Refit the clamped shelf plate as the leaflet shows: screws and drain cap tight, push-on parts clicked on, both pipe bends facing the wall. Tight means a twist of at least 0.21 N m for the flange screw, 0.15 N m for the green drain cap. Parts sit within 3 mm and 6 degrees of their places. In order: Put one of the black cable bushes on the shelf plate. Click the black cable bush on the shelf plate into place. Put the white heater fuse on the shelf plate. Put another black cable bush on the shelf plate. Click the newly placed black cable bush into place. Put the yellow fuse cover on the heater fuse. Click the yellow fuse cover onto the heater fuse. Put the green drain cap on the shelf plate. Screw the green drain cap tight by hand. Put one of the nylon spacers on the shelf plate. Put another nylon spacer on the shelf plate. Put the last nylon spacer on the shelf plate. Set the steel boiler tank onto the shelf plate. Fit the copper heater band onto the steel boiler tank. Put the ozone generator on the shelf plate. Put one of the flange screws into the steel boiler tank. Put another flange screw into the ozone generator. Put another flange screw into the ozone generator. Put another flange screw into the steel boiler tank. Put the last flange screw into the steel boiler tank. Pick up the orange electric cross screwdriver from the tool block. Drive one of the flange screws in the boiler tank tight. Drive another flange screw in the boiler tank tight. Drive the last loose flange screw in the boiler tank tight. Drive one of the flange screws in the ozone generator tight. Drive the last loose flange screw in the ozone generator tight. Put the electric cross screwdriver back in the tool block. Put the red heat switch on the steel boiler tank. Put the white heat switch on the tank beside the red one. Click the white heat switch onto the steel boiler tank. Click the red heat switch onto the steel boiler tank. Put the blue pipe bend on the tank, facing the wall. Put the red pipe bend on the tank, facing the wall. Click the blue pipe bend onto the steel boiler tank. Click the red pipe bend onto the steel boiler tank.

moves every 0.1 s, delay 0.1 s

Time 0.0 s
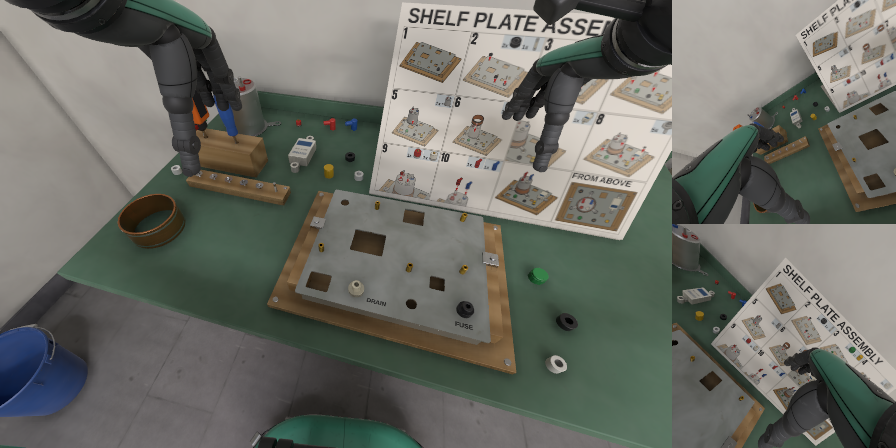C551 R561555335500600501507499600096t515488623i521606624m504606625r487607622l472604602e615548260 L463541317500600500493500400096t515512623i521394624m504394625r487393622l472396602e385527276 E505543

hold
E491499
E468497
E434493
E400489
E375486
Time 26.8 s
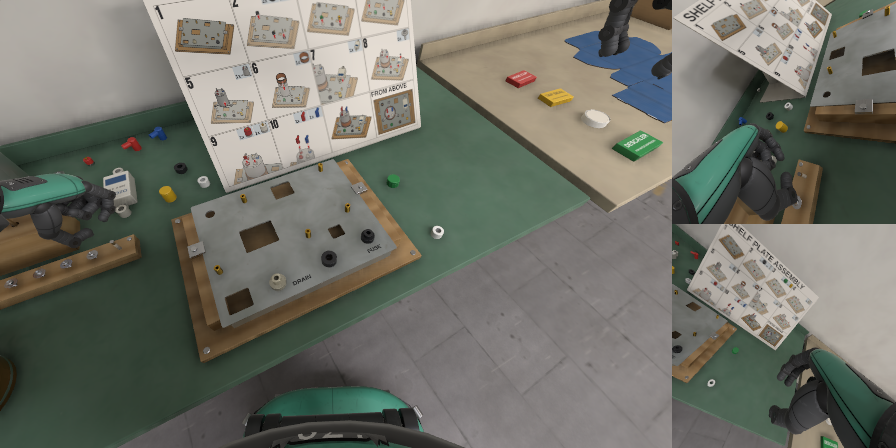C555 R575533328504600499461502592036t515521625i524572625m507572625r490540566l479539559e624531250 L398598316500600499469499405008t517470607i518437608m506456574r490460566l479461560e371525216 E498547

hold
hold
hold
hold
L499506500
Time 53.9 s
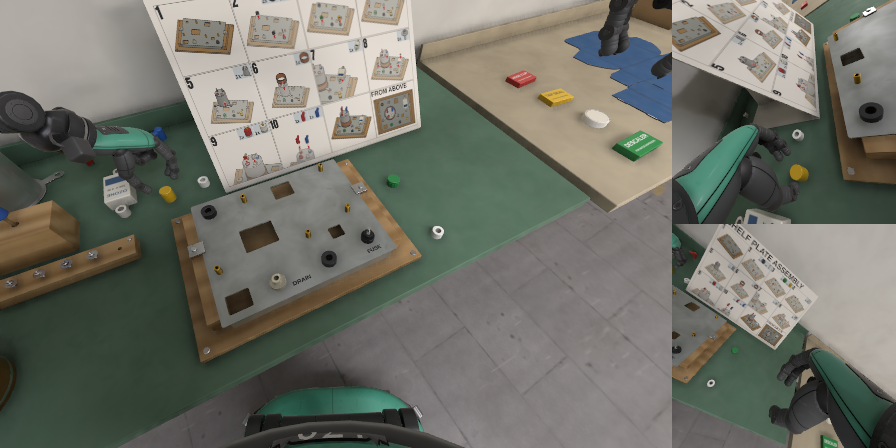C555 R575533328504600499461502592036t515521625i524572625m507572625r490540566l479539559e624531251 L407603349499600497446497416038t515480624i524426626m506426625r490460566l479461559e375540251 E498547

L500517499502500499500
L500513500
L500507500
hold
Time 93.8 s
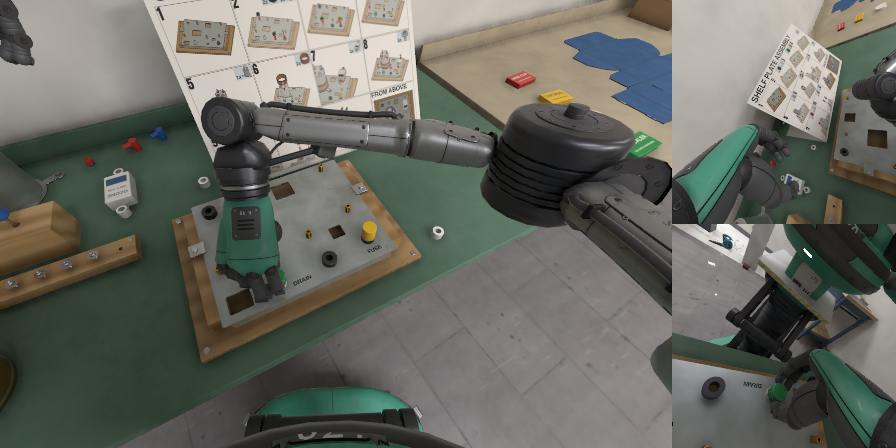C555 R475599295500600500500500400023t514527625i524566626m506564626r490540566l479539559e551548302 L412533321498600498470498405035t515478625i524428626m507428626r490459566l479461560e371526236 E498547

R501500501501554500500t502514496i499490497m500493497r500501498l500500498
R501499500500555501500t503520494i498487496m500490496r500500497e548499491
R501499501500555501500r500500497l501500497
R501499500501554501500t504519494i498489497r500500497
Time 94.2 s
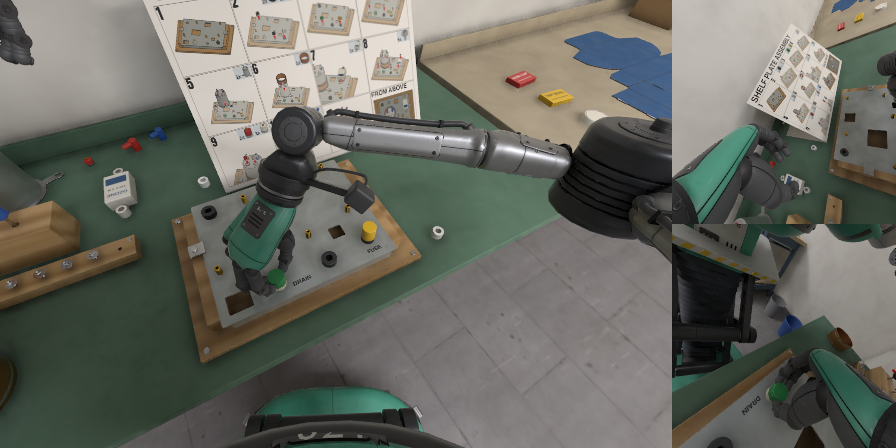C555 R475599295501600500430501429018t514530624i524564625m506562625r490540564l479539558e571549300 L412532320498600498470498405035t515478625i524428626m507428626r490459566l479461560e371526235 E498547

R501499500501552501500r500500497l501501498
R500499499500550501500r500500497l500500498e519499492
R500499499500550501500
R500499499501550500500t505519494r500501497l500500498
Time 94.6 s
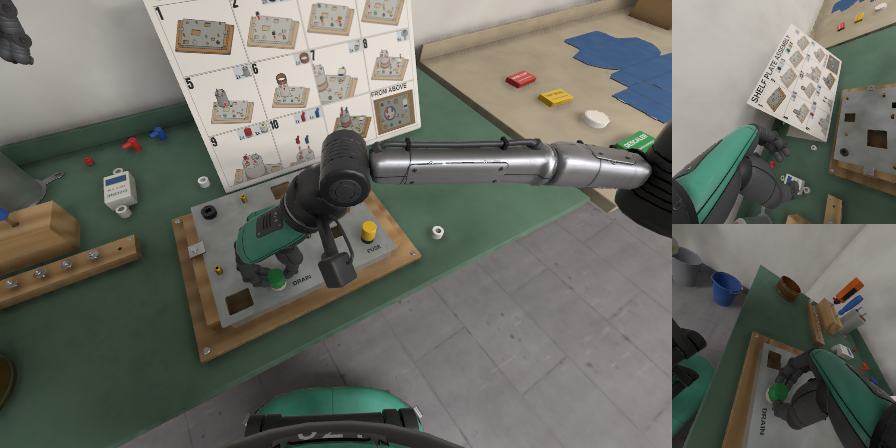C555 R475599295501600500400501496018t514530624i524564625m507562625r490540560l479540555e583546296 L412532320498600498470498405035t515478625i524428626m507428626r490459566l479461560e371526236 E498547

R500499498501551500500
R499499498501553500500
R499499498501554500500r499501498l500501498
R499498499501554500500
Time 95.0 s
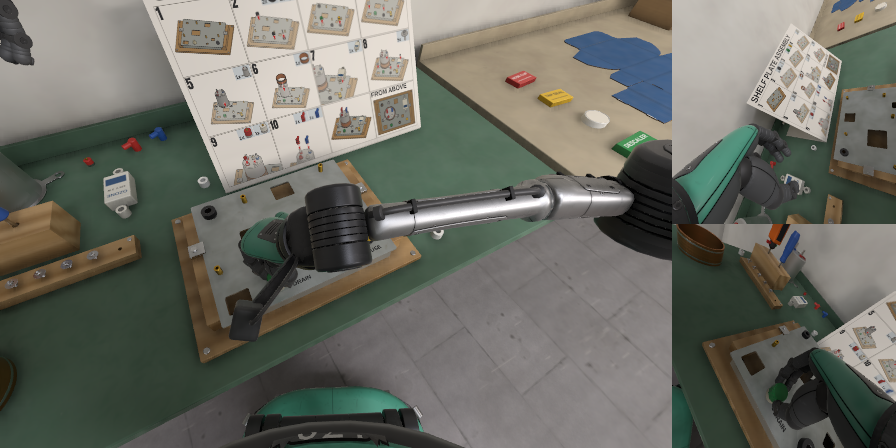C555 R476599295501600499423501564018t514530624i524564625m507562625r491541558l479540553e578553296 L412532320498600498470497405035t515478625i524428626m507428626r490459566l479461560e371526236 E498547

R499498499501545500500t503511497i499494498m499495498r500501500l500500499e456517504
R498498499502526500500t500501500i500499500m500499500r501499501l500499501
R499499500501508500500t500499500i500501500m500501500
R499499500500495500500t501499500i500502500m501502500
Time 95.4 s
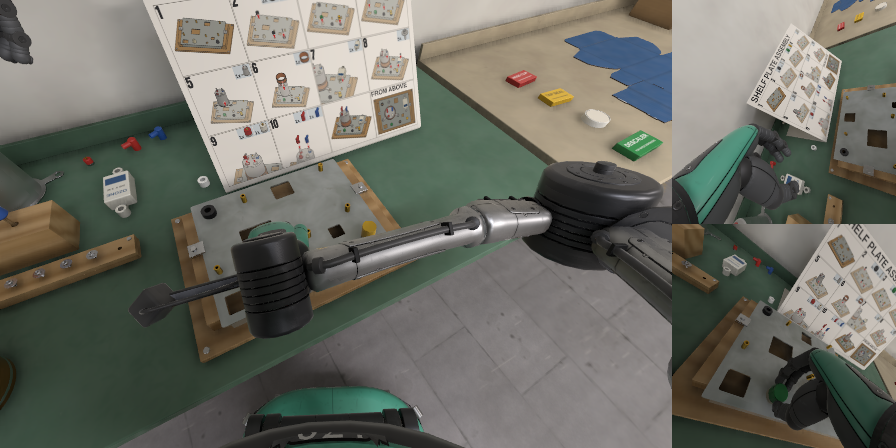C555 R476598295499600500474500597019t513529624i524564625m506562625r490541557l478540552e564560297 L412532320498600498470497405035t515478625i524428626m507428626r490459566l479461560e371526236 E498547

R499499500500483500500t501499500i500503500m500502500
R499499500500469499500t501498500i500503500m500503500
R500500500500458499500t502495500i500506500m500508500r500499502l501500502e538481497
R501499500500451500500t502494500m500508500r499501504
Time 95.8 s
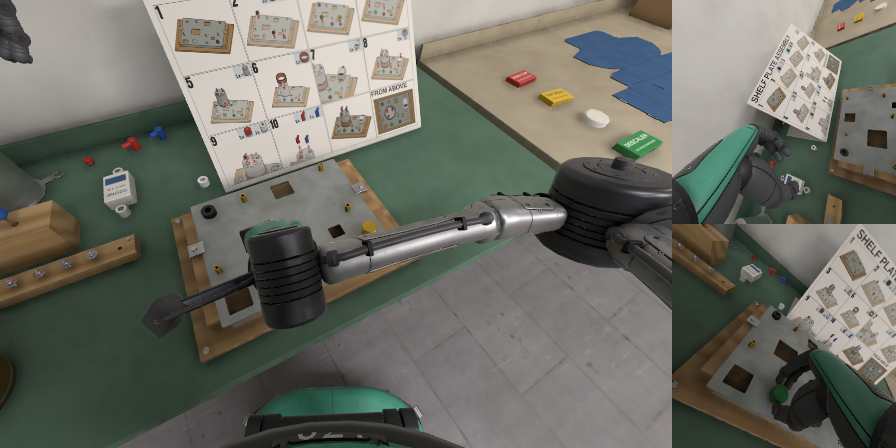C555 R475598295500600500452501588025t513526625i524567626m506565625r491540558l478540552e569558297 L412532320498600498470498405035t515478625i524428626m507428626r490459566l479461560e371526236 E498547

R501499500499448501500t502497500m500505500r499500505l500499505
R500500500499447501500t501500500m500501500r500499504
R499499501499449501500r500499503l500499503e511475503
R499499501499451501500r500500502l501500502
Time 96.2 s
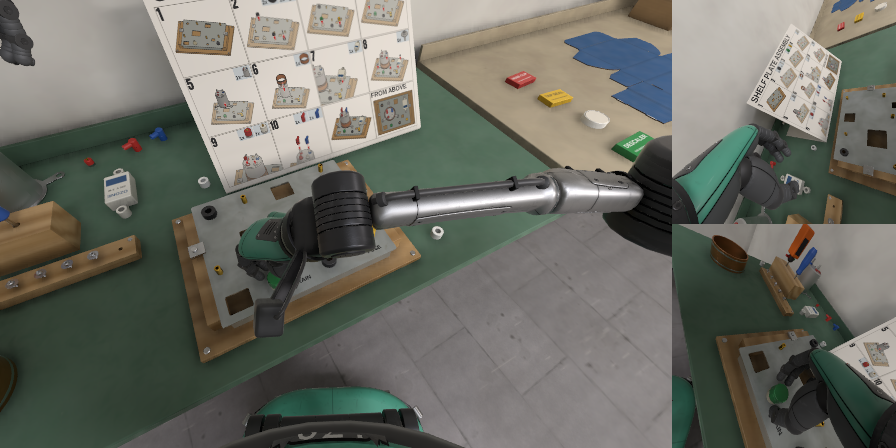C555 R475599295501600500406501533036t515521625i524572626m506572625r490540563l478539557e582549296 L412533321498600498470498405035t515478625i524428626m507428626r490459566l479461560e370526236 E498547

R500499501499453501500
R499499500499451501500r500500502
R499499500499449500500r500500501
R499499500499448500500
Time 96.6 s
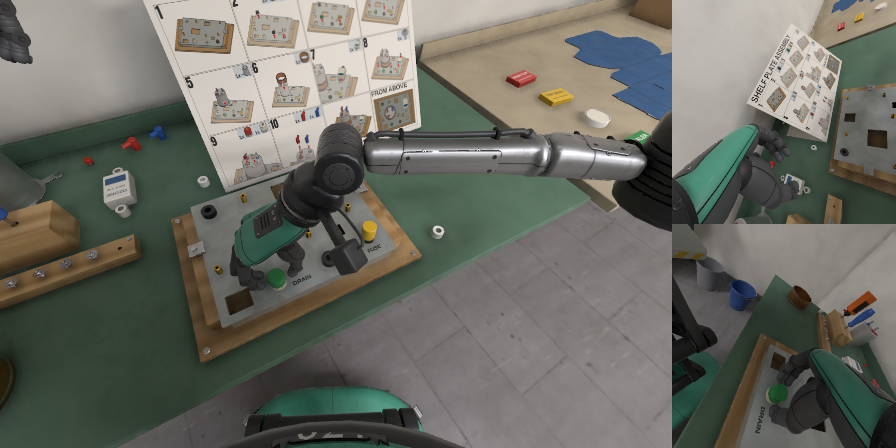C555 R475598295501600500407501464035t515522625i524572626m507572625r490540565l479539559e579545298 L412532320498600498470498405035t515478625i524428626m507428626r490459566l479461560e371526236 E498547

R499499499499447500500e458503510
R500500499499446500500
R500500499500446500500t500503500i499497500m500498500
R500500499500446500500t500506500i499494500m500495500e450493503
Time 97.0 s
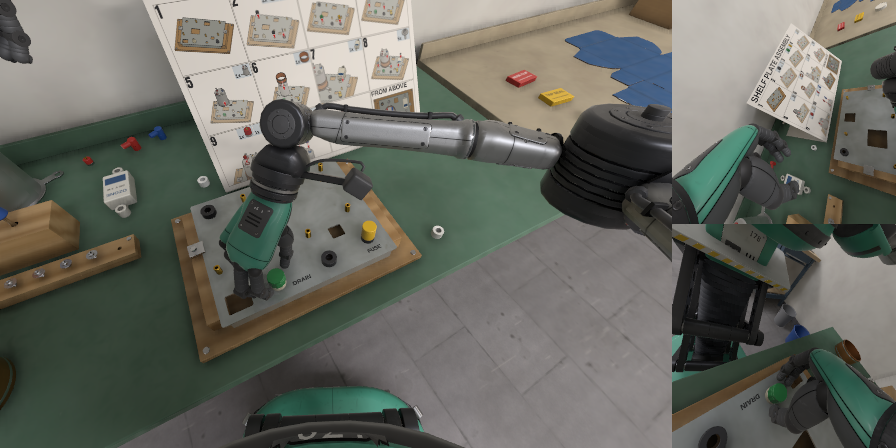C555 R475598295500600500458500409035t515522625i524572626m507572625r490540566l479539559e562547302 L412532320498600498470498405035t515478625i524428626m507428626r490459566l479461560e371526236 E498547

R500499500500448499500
R500500500501467499500t500505500i500494500m500495500
R500501500501492499500t500505500i500494500m500495500
R502501501501520499500t499500500i500499500m500495500
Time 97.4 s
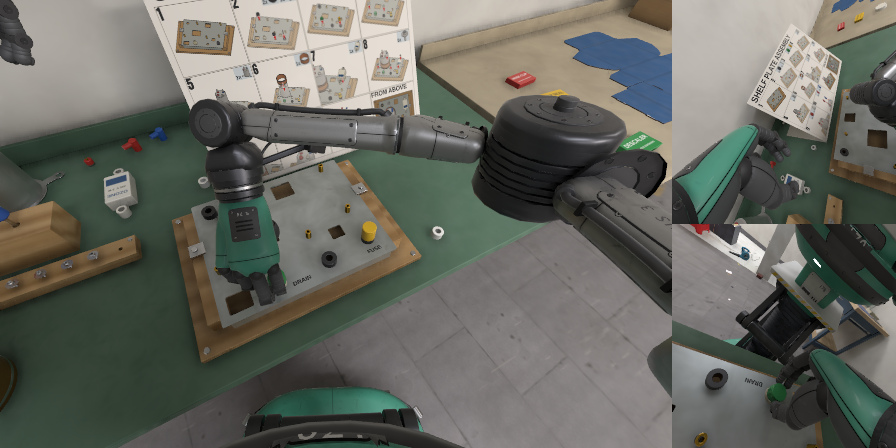C555 R475599295500600499523499403024t515527625i523566626m507567625r490540566l479539559e545545302 L412533321498600498470498405035t515478625i524428626m507428626r490459566l479461560e371526236 E498547

R502501501501540500500m500495500e535504501
R501501501501551500500t501503499i500496499m499500500
R501501501500554500500t503511498i500493499m500497499
R501501501500554500500t503518495i499490497m500494497r500500497l500500498e550501493
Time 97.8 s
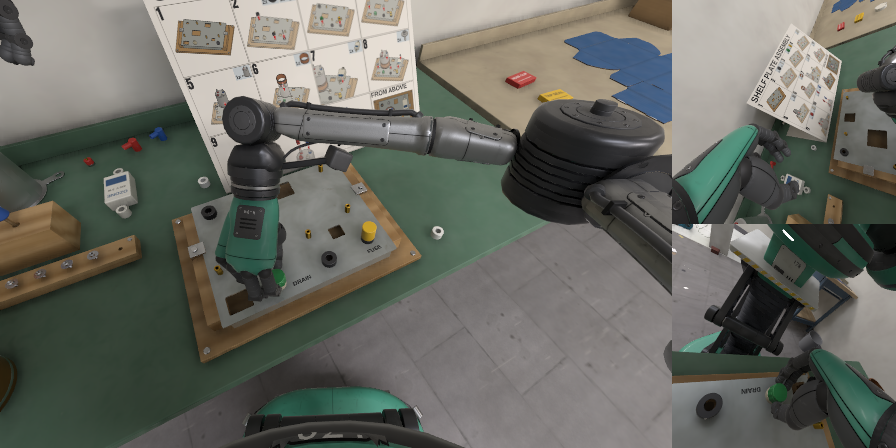C555 R475599295501600500477500403022t514527625i524565626m506563626r490540566l479539559e557547302 L412533320498600498470498405035t515478625i524428626m507428626r490459566l479461560e371526236 E498547

R501500501500551501500t504523493i498488496m500491496
R501499500500534501500m499491496r500500497l501500497
R501499499500515501500r500500497
Rr500500497l501501497
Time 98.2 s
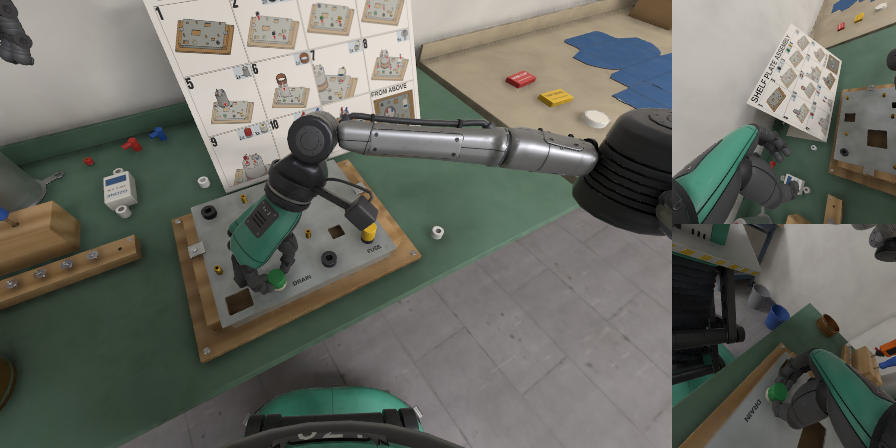C555 R475599296500600499422500438018t513530624i524564626m506563625r490540563l479539557e573547300 L412532320498600498470498405035t515478625i524428626m507428626r490459566l479461560e371526236 E498547

Rt505521493r500500497
hold
Ri498488496r500501497l500500498
R500500499500509500500
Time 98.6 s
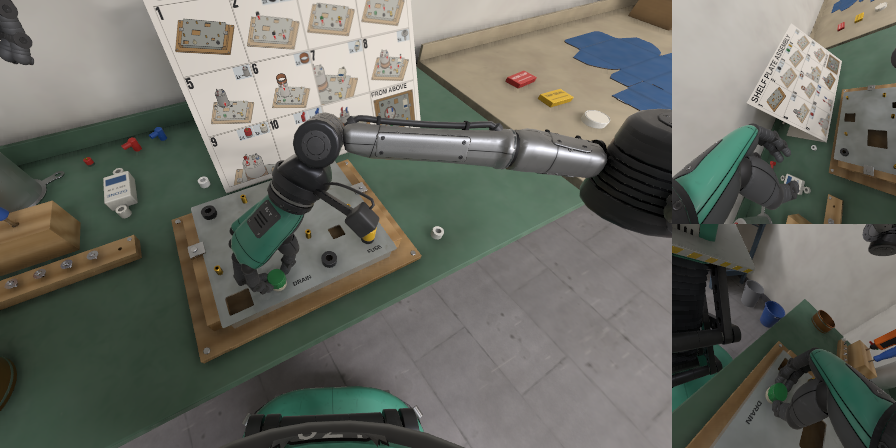C555 R475599295500600500420500440018t513530624i524564626m506562625r491540559l479540554e575546299 L412532320498600498470498405035t515478625i524428626m507428626r490459566l479461560e371526235 E498547

R500500500501528499500e517489497
R501500500501543499500t506521493r499501499l500501499
R501500499500548500500e521495493
R501500498500547501500
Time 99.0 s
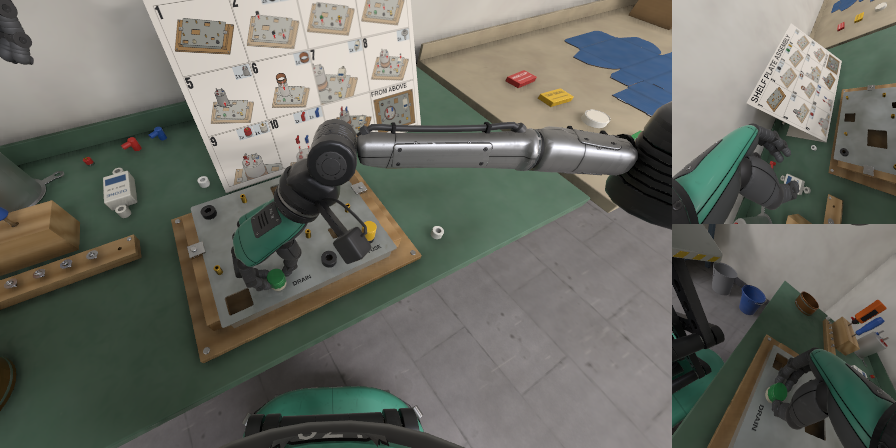C555 R475599295501600500404501471018t514530624i525564626m506562625r490541557l479540552e580543298 L412532320498600498470498405035t515478625i524428626m507428626r490459566l479461560e371526236 E498547

R500500498500547500500r500502499l500501499
R500500498501548500500
R499500497501550500500
R499500498501552500500
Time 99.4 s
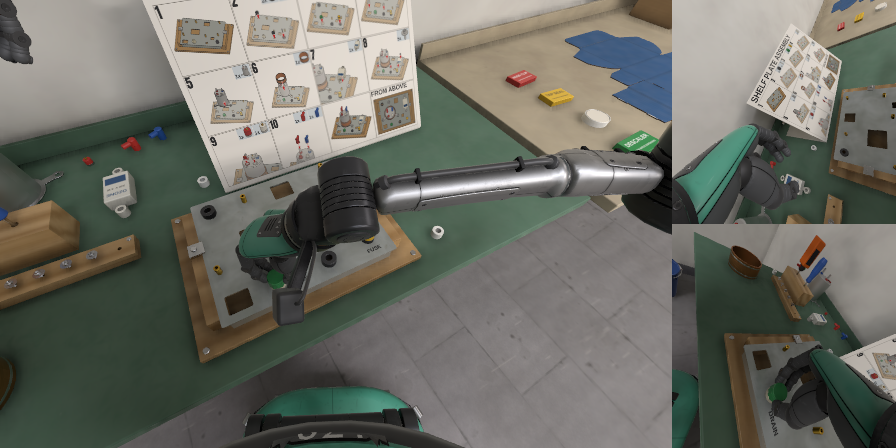C555 R475599295501600499408501539018t514530624i524564626m506562625r490542556l478541551e582546297 L412532320498600498470497405035t515478625i524428626m507428626r490459566l479461560e371526235 E498547

R499500498501554500500
R498499498501553500500t504518495i498489497m500493497
R498499499501538499500t502508498i499496499m500497499e461514503
R498499499501518499500t501500500i500501500m500501500
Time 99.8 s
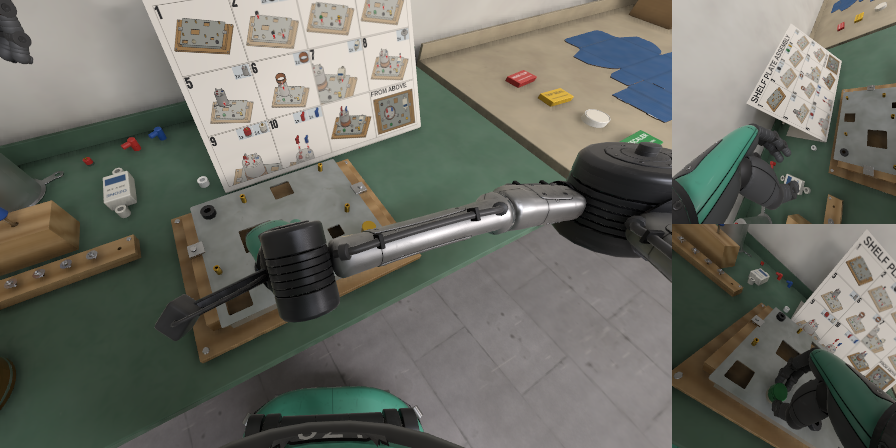C555 R476598295499600499460501592018t514530624i524564626m506562625r490543556l478541551e568556298 L412532320498600498470497405035t515478625i524428626m507428626r490459566l479461560e370526236 E498547

R499499500501502499500t501499500m500501500
R499500500500491499500t501499500i500502500m500502500
R499500501500477499500t502499500i500503500m500502500
R500500500499464500500t502497500i500505500m500504500
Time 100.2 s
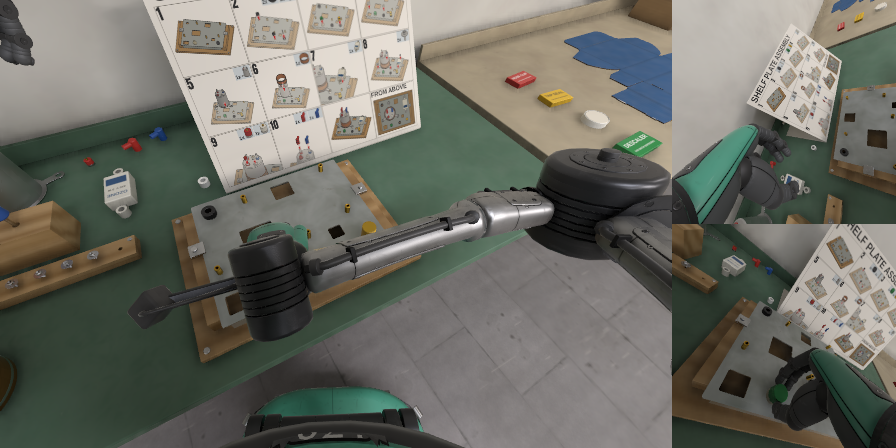C555 R475599295500600500470500595023t512527625i524565626m506564625r490543556l478541551e564556299 L412532320498600498470498405035t515478625i524428626m507428626r490459566l479461560e371526236 E498547

R501500500499454500500t502494500i500506500m500506500r500498503l501498503e540481496
R501500501499449500500t501496500i500504500r500498506l500498505
R500500501499447500500r500499504l500499504
R500499501499448501500i499500500r500500502l500500502e518474498
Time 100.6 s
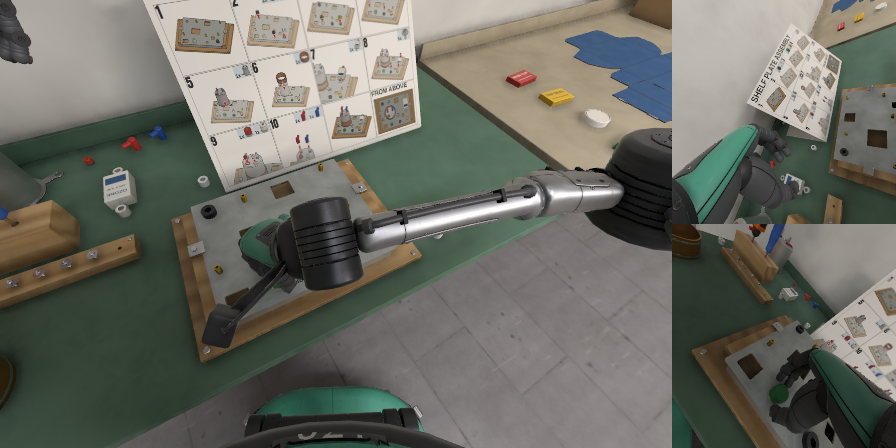C555 R475599295501600499420501560034t515522625i524571626m506570625r490541559l479540554e578549297 L412532320498600498470498405035t515478625i524428626m507428626r490459566l479461560e371526236 E498547

R500499501499450502500r500500502l500500502
R499498501499453502500t500501500
R499499500499454501500r500500502
R499499500499452500500r500500502l501500502
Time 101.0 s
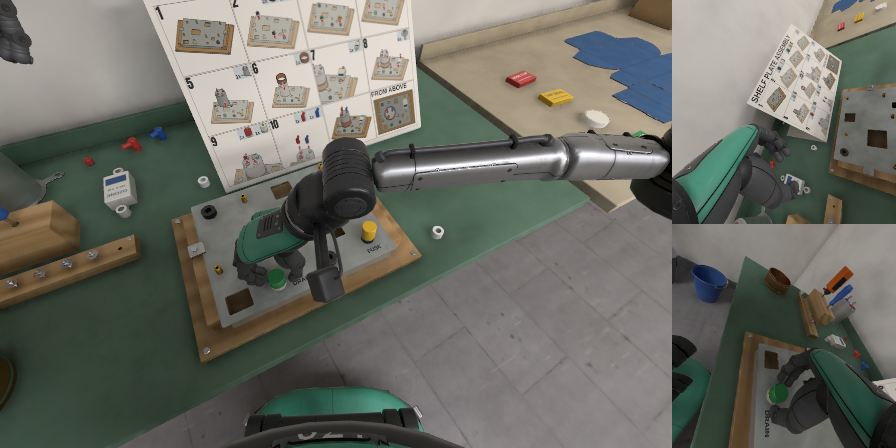C555 R475599295501600500400501492034t515522625i523571626m506571625r490541562l478539557e582541298 L412532320498600498470498405035t515478625i524428626m507428626r490459566l479461560e371526236 E498547

R499500500499449500500r500500502
R499500499499447501500r500500502e462508510
R499499499500446501500l500500501
R500499500500446500500r500499501
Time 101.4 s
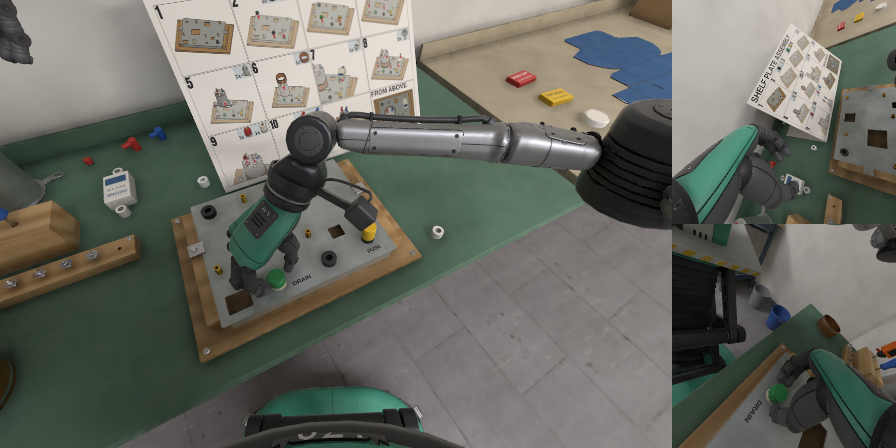C555 R475599295500600499431500428034t515523625i523571626m506571625r490541565l479539559e570545301 L412532320498600498470498405035t515478625i524428626m507428626r490459566l479461560e371526236 E498547

R500499500500446499500t500505500i500495500m501497500e450497505
R500500500500446499500t500506500i500494500m501495500
R500500500500453499500t500506500i500494500e458492499
R501500500500474499500t500505500i500494500m500495500
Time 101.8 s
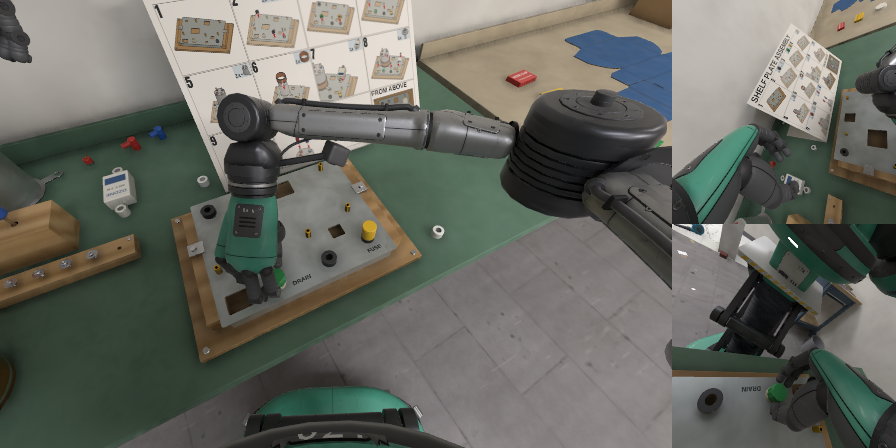C555 R475598295500600499502499400027t515526625i523567626m507568625r490540566l479539559e550544303 L412532320498600498470498405035t515478625i524428626m507428626r490459566l479461560e371526236 E498547

R501500500501501500500t500500499m500495500
R501501501501529500500t500500499i500499499m500495500
R501501501501548500500t500504499i500496499m499500500e542505500
R501501502501556500500t501513497i499493498m499497498r500501499l500500499
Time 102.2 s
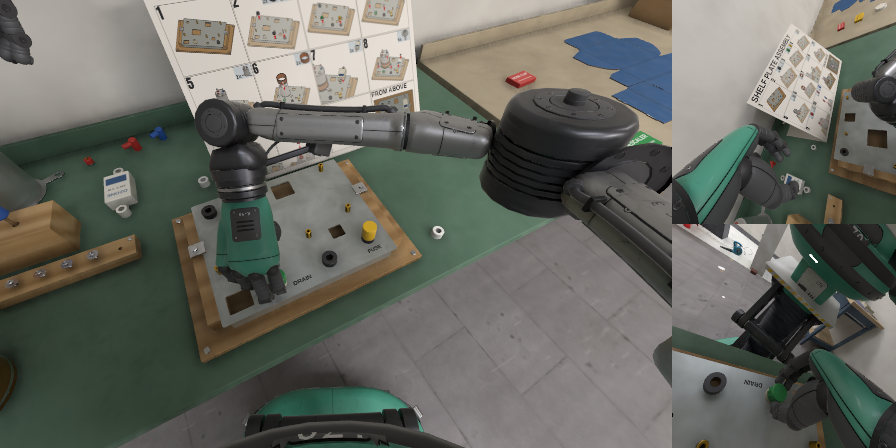C555 R475599295500600500507500400023t515526624i524565626m507563626r490540566l479539559e549544303 L412532320498600498470498405035t515478625i524428626m507428626r490459566l479461560e371526236 E498547

R501501501501558500500t502520495i498489497m499493497r500500497l501500497e553500495
R501500501500559500500t503522493i498487496m500490496
R500500501500557500500r500500497l501501497
R500500501500552501500r500500497e535486491
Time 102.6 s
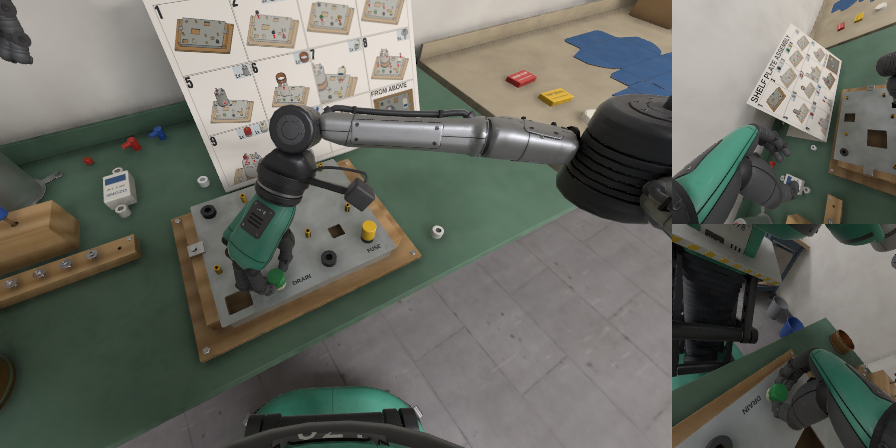C555 R475598295501600500431501427019t514529624i524564626m506563625r490540563l479539557e570544301 L412532320498600498470497405035t515478625i524428626m507428626r490459566l479461560e371526236 E498547

R500500500501548501500t504520494r500500497l500500498e527487492
R500500499500546500500r500500497l500500498e519507491
R500501498500547500500e512532488
R500501499500542500500t503513497i498493498m500495498e504540488
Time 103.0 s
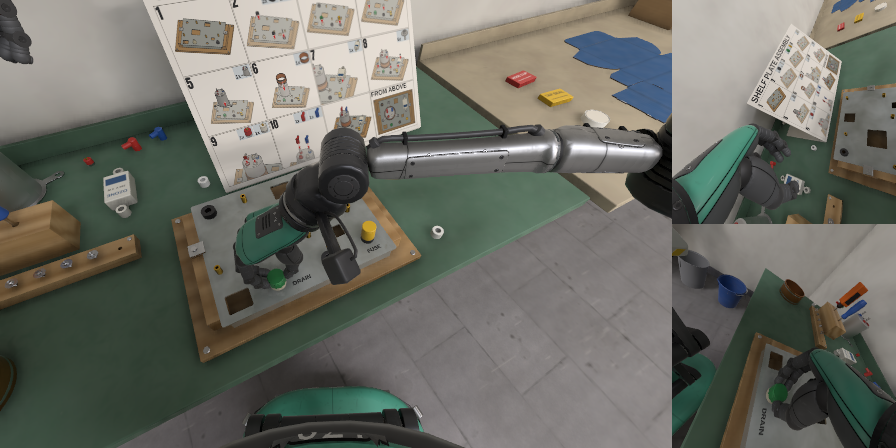C555 R475599295501600500400501490019t513529624i525563626m506563625r491540560l479540554e582542298 L412532320498600498470498405035t515478625i524428626m507428626r490459566l479461560e371526236 E498547

R500500499500526500500t502502500i500499500m500499500r500500501l500500501
Rt501499500i500501500m500501500
R500501499500496500500t501499500i500502500m500501500
R500501500500485500500t502499500i500503500m500502500
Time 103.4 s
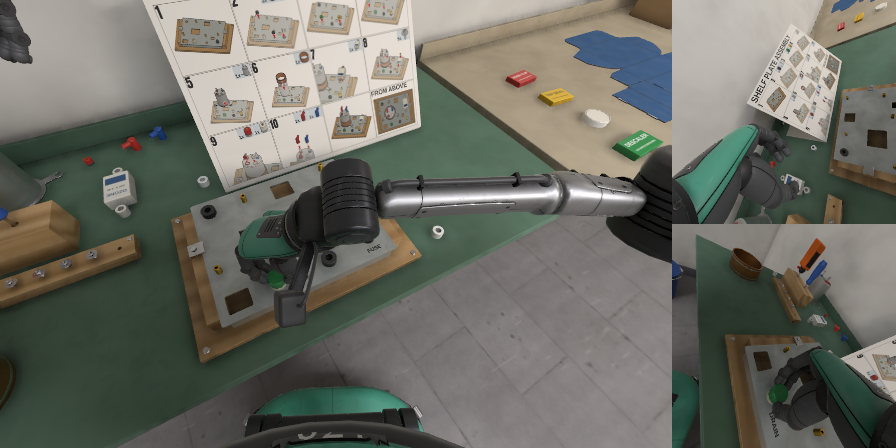C555 R475598295500600499405500530022t512527625i525564626m506564625r491540560l479540554e583552294 L412532320498600498470498405035t515478625i524428626m507428626r490459566l479461560e371526236 E498547

R500500500500473500500t501498500i500503500m500503500
R500500500499463500500t501494500i500507500m500507500r500500502l500500502
R499500500499456500500i499506500m500505500r500500503
R499499501499453500500t501498500i499504500r499501503
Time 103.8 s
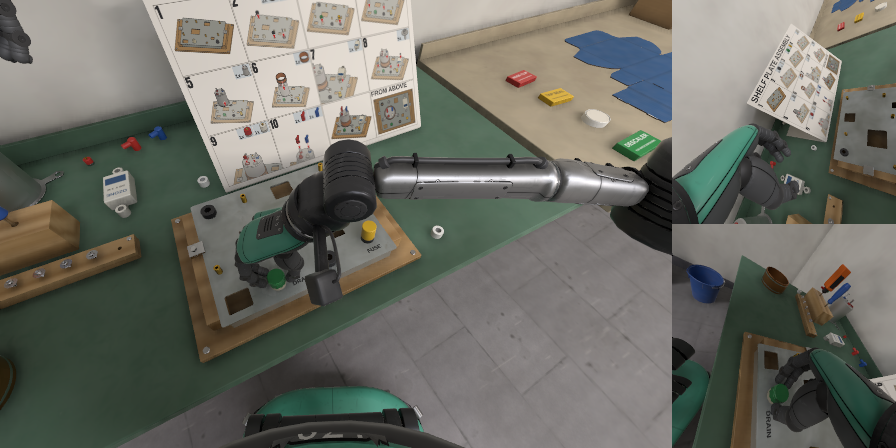C555 R475599295500600499400500495029t514524625i525568626m506568625r491540561l479540555e583550295 L412532320498600498470498405035t515478625i524428626m507428626r490459566l479461560e371526236 E498547

R499499500499451501500i499501500r499501503l500500502
R500499499499451501500r500500502
R500499499500451501500r500500502l500500502
R500500499500451500500
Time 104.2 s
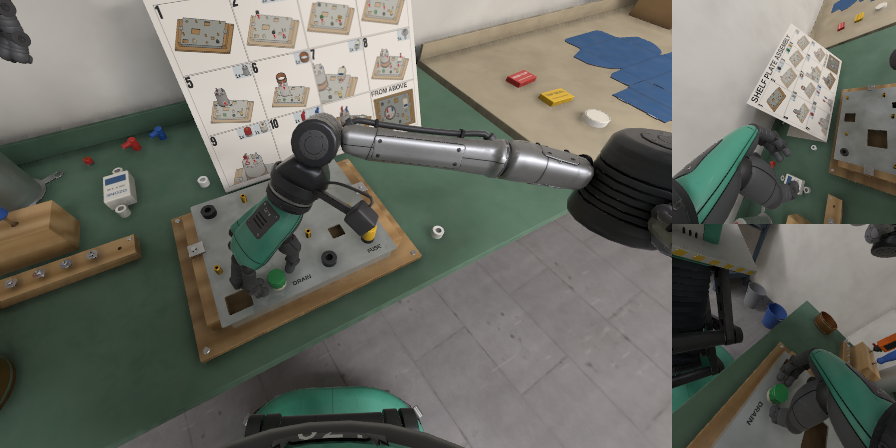C555 R475599295501600499427500432034t514522625i524572626m506571625r490540565l478540558e572551299 L412532320498600498470498405035t515478625i524428626m507428626r490459566l479461560e371526236 E498547

R500500500500451500500r500500501
R500500501500452500500t501505500i500494500m500495500l501499501e455491505
R500500500500452500500t501506500
R501500499500459500500i500493500m500495500
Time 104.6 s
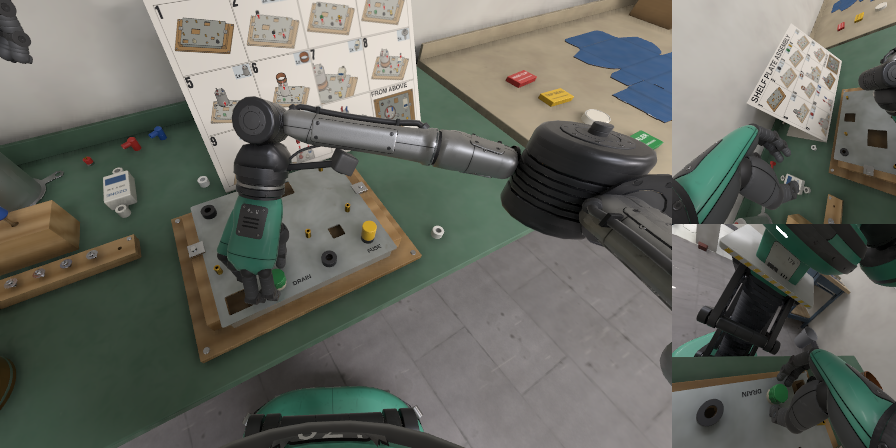C555 R475599295500600499489499401032t515523625i524571626m506570625r490540566l478540559e554550301 L412532320498600498470498405035t515478625i524428626m507428626r490459566l479461560e371526236 E498547

Rt500505500i500493500m500495500
R500500500501496499500t499500500i500493500m500495500
Ri500498500m500495500
Rt500504499i499496499m500499500
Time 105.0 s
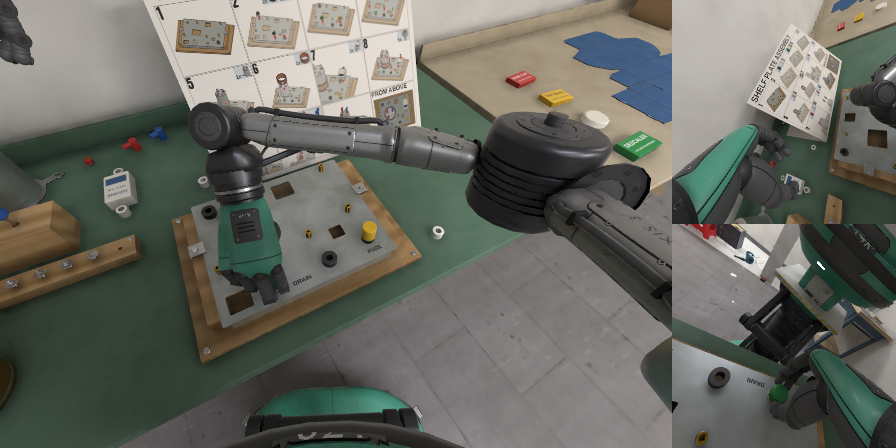C555 R475599295501600499524499403022t516526625i524563626m506563626r490540566l479539559e545549301 L412532320498600498470498405035t515478625i524428626m507428626r490459566l479461560e371526236 E498547

Rt501513497i499492498m500496498r500500499l500500499
Rt502520494i498489496m500493496r500500497l500500497
Rt502520494i498488496l501500497
Rt501517495i498489496r500500497
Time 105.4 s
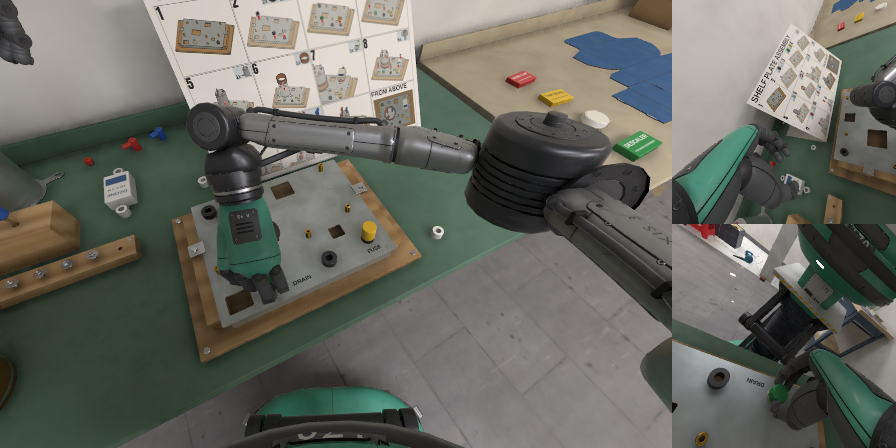C555 R475599295501600499524499403019t515528624i524563626m507562625r490540564l479539557e545549301 L412532320498600498470498405035t515478625i524428626m507428626r490459566l479461560e371526236 E498547

R500500501500504501500t502523492i498485495m499490496r500500497l501501498
R500499502501508502500t503524492l500500498
R500499502501515501500t503526491i497484494m499489495r500500497l500500498
R500499501500521500500t504528489i496482493m499487494r500500497l500500498e519501501
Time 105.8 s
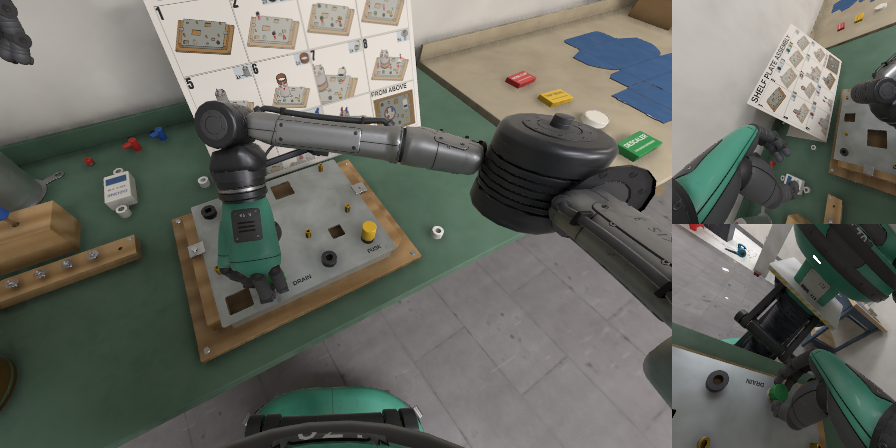C555 R475599295500600500516500401018t514529624i525563626m506562625r490540561l479540555e547549302 L412532320498600498470498405035t515478625i524428626m507428626r490459566l479461560e371526236 E498547

R500499501500525500500t505531488i495481493m499485493l500501498
R500499501500526501500t506533486i495480492r500501498l500501498
R500499501500527501500m500485493
R499499502500526500500r500501498l500501499
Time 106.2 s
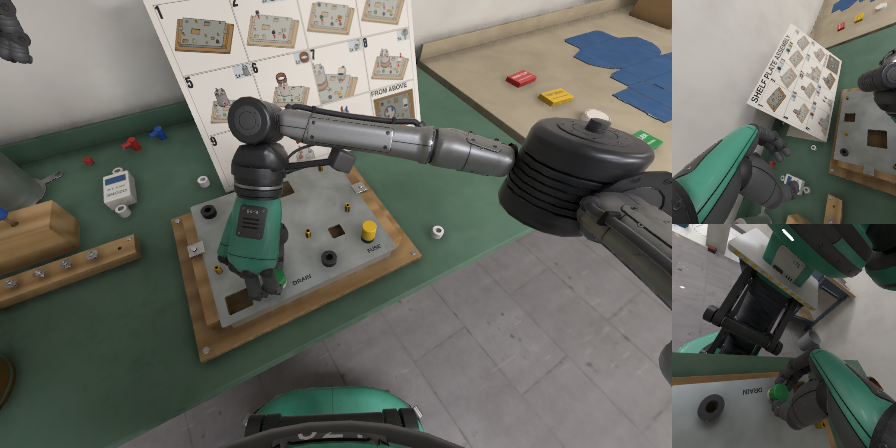C555 R475599295499600499480499402018t514530624i523563626m505562625r490541558l479541552e555550302 L412532320498600498470498405035t515478625i524428626m507428626r490459566l479461560e371526236 E498547

R499499502500521500500
R499499501501514501500e514498499
R499499501501511501500t508532487r499501499l500501499
R499499502500510500500
